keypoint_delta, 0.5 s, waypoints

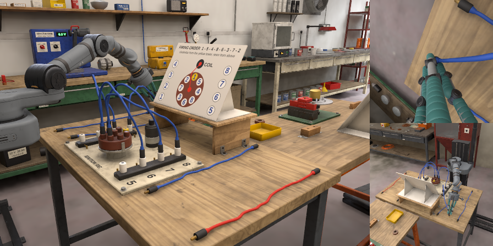R -151 368 1609, 42 84 35, 30 24 -93, 19. Base. Camera 446, 0 29 96, 100 1 0

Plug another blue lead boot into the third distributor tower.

R480413370453534451424525484
